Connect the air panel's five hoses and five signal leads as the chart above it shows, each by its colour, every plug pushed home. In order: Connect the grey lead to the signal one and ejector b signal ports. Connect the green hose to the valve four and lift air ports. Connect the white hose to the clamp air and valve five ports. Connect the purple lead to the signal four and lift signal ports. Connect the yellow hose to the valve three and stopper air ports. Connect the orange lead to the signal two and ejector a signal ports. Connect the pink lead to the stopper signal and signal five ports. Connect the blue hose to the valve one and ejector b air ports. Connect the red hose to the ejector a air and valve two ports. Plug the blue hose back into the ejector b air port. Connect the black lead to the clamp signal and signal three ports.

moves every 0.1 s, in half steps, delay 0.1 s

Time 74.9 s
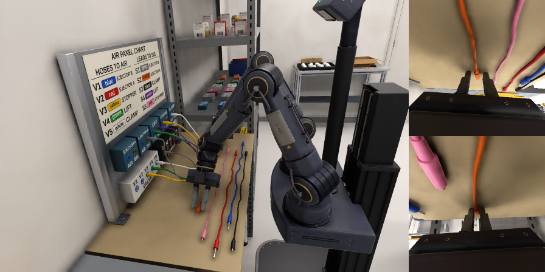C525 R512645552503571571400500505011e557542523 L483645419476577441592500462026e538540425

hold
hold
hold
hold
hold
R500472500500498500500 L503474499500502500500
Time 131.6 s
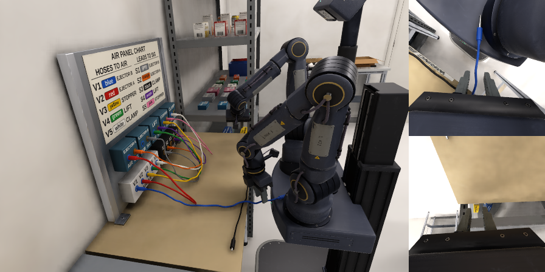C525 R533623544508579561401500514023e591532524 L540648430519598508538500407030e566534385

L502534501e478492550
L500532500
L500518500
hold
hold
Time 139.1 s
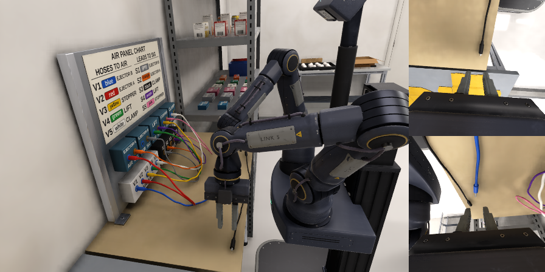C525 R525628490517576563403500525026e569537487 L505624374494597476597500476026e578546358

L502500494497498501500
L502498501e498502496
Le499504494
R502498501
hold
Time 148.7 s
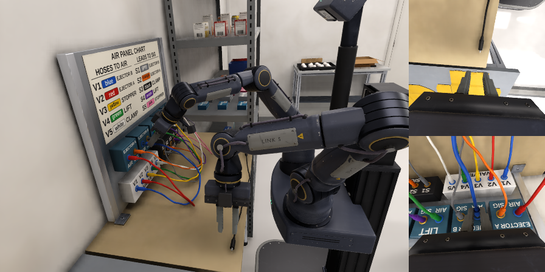C525 R441596454438577514478500403013e543552487 L505624372494597475597500477026e578546358

R462496511
R464496512
hold
hold
R487496506
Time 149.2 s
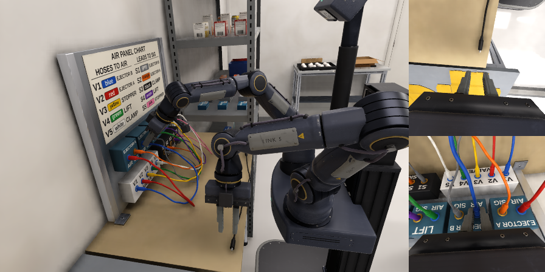C525 R438596455439578514478500403013e540555487 L505624372494597475597500477026e578547358

R495498504
R503498502
R506498502
hold
hold
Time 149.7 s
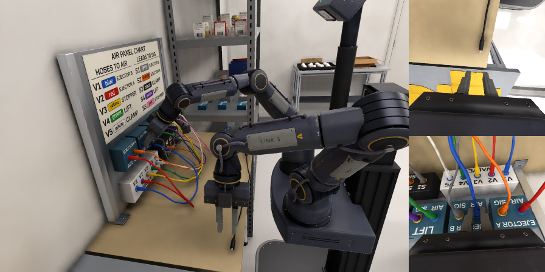C525 R438596455437577514478500402013e542553487 L505624372494597475597500477026e578546358

hold
hold
R504496500500500500510
hold
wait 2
R503498502
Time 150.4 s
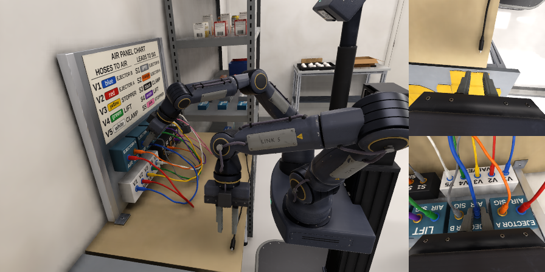C525 R438596454437577514478500402023e542553487 L505624372494597475597500477026e578547358

hold
hold
hold
R520478498500502500500 L501474503502502501500
R542458498500506500500 L496452507501504503500
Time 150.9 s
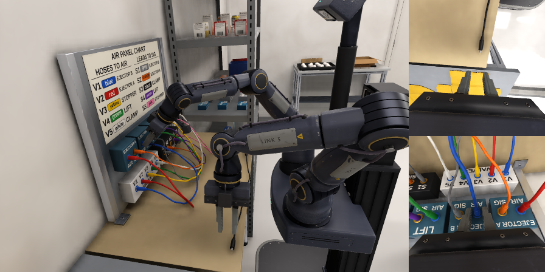C525 R438596455437577514478500403023e542553487 L505624372494597475597500477026e578547358

R568446505500518500500 L468446520503512507500
R584456520499530497500 L437458536505520510500e469480526
R592468535499534497500 L412470548509526513500e454466549
R594484543499534497500 L406482554511528512500e454454575
R596496550498536499500 L409488553512530515500
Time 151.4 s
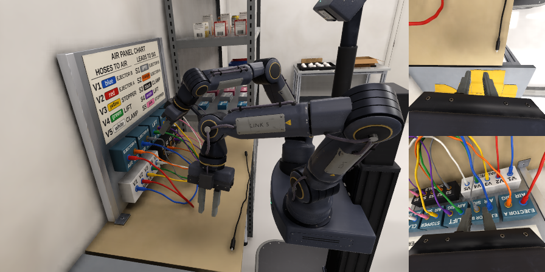C525 R458585459442577527458500409023e554544488 L490613380484597482592509462026e574543362

R597506552498536499500 L419490548510532518500
R594514550499532497500 L432492540509534520500
R589518550499532497500 L437494536510534521500
R583524548499532497500 L445498531510534521500
R581528547499532497500 L450500530510534521500
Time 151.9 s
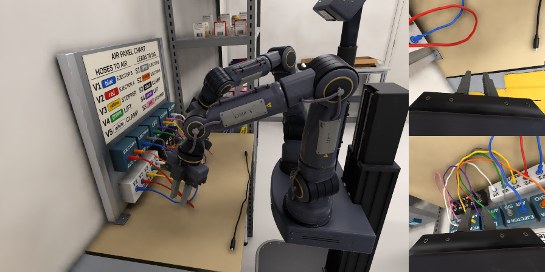C525 R481588471453578541433499426023e569536494 L471612391466594499575526439026e566533388

R582530550499532497500 L451500533511532519500
R581532552499532497500 L448498533511532519500
R580536553497532498500 L445500538511532519500
R580540553497534498500 L444502540513532520500
R580542553498534499500 L444502543515530521500
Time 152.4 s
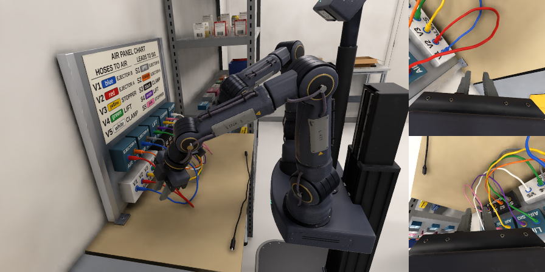C525 R502597484468580551415499448023e579532502 L456612400453586520548543424026e558533393

R580546553499534497500 L447506542515530521500
R579546555499532497500 L453510544515530521500
R575546553498532499500 L460514541518528521500
R572548551498532499500 L470518540520528520500
R571550548497532498500 L478522538521528518500
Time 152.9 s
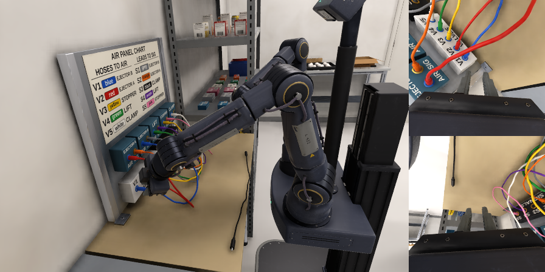C525 R523610498485581557403499476023e586531509 L443615411447572545517560422026e545537394

R565552544497532498500 L482526539523528517500
R554552539498530499500 L485526538522526514500
R542550531498526499500 L487524535521524511500
R531544522498522499500 L489520529519520507500
R519534515500516500500 L492514523514516504500
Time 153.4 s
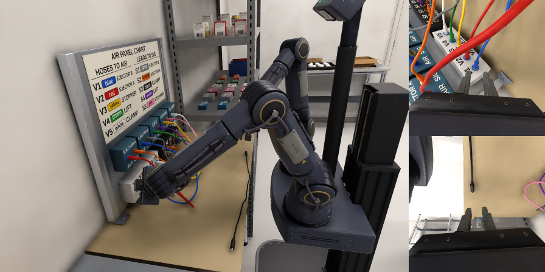C525 R537624508502582557400500502023e588531513 L438622421453555569492575434026e531544390

R509526508500512500500 L495510518511512502500
R505514503 L498506511506508502500
hold
R502500501499500502500
hold
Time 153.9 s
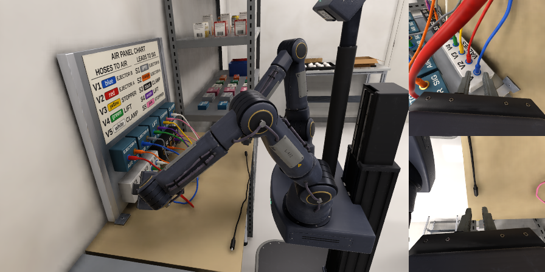C525 R538628510506582557400500510023e585531511 L437624424458550576486579440026e524549389

R502498501
hold
L499504509
L494510517498500499500
R502500501 L490514522e482508517
L489514521
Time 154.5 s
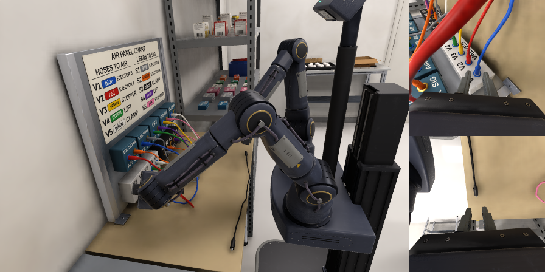C525 R538628510505582557400500510023e585531511 L436625427458550576486579440026e522550391

L492514521
L492510516
L497506512
hold
hold
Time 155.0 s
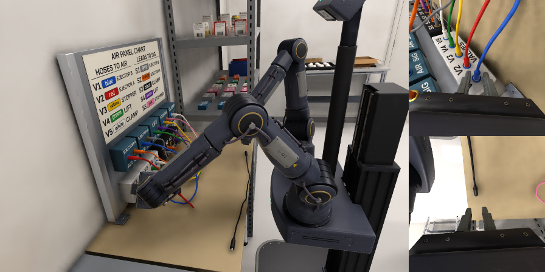C525 R538628510505582557400500510023e585531511 L433629430458551576486579440026e520552392

hold
L503498499500500500474
hold
hold
hold
hold
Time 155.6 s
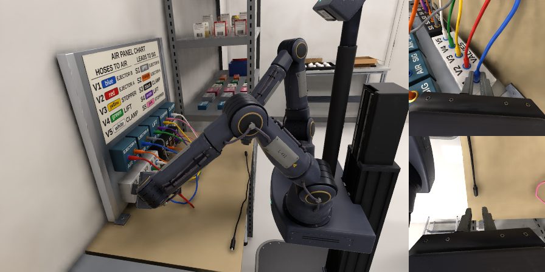C525 R538628510505582557400500510023e585531511 L433629430458551576486579440013e520552392

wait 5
L500496500
hold
hold
L489496502
L481494504
L481494504
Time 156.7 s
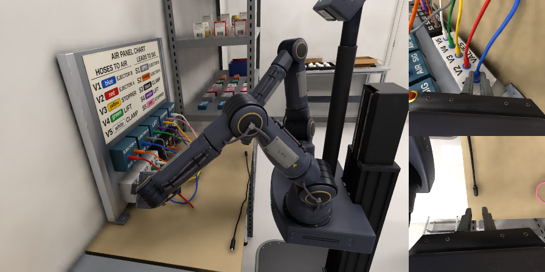C525 R538628510505582557400500510023e585531511 L433629431460551576486579440013e519553393

hold
L483494504501496503500
hold
hold
L494496501
L504496500
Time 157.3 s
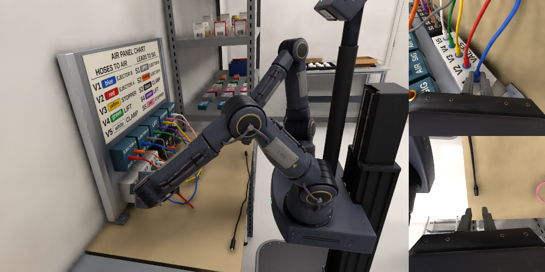C525 R539628510505582557400500510023e585531511 L433629431461552576487579440013e519553393

L507496500
hold
hold
L504496500500500500510
hold
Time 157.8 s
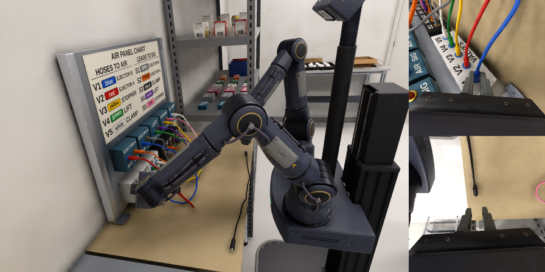C525 R538628510505582557401500510023e585531511 L433629431459551575487579440013e520552392

hold
hold
hold
hold
hold
L512484481499498502500
